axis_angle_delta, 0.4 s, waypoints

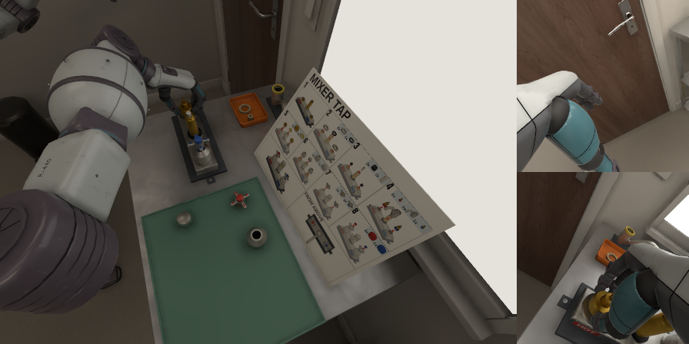R 729 -7 74, 0 2 -100, 100 -3 0, 31, tips 21 31 153, 34 82 155, 8 82 154. L 706 475 205, 0 0 -100, -100 0 0, 119, tips 22 14 152, 30 -130 154, 6 -130 154. Base. Camera 691 -611 618, 23 47 -85, 91 -41 2

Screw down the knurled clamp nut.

right position: -0.1 0.2 0.0; rotation: -0.01 0.01 -1.00 53.2; gripper: 1.6; thumb: 0.3 2.0 -0.5; index: -0.2 -1.2 -0.3; middle: 0.0 -0.9 -0.4
left position: 0.0 0.1 0.0; rotation: -0.96 -0.26 0.00 0.1
base: 0.0 0.0 0.0
